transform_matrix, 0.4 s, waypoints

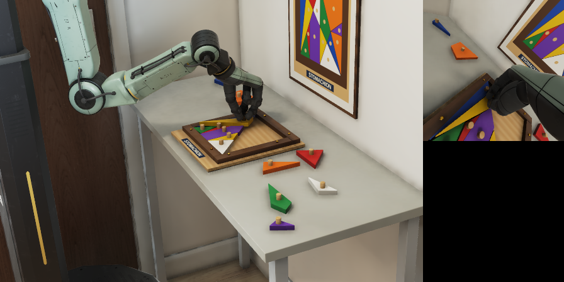R 480 -163 52, 1 1 -100, 99 16 1, 0, tips 19 47 148, 31 64 149, 8 69 149, -14 51 70. Base. Camera -394 -1739 834, 40 81 -43, 88 -47 -6
matrix: -0.162 0.987 0.005 0.480 0.987 0.162 0.010 -0.163 0.009 0.007 -1.000 0.052; gripper: 0.000; thumb: 0.019 0.047 0.148; index: 0.031 0.064 0.149; middle: 0.008 0.069 0.149; ring: -0.014 0.051 0.070
base: 0.000 0.000 0.000

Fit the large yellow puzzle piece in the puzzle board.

matrix: -0.161 0.987 0.005 0.480 0.987 0.161 0.010 -0.161 0.009 0.007 -1.000 0.046; thumb: 0.019 0.050 0.147; index: 0.030 0.063 0.150; middle: 0.008 0.065 0.147
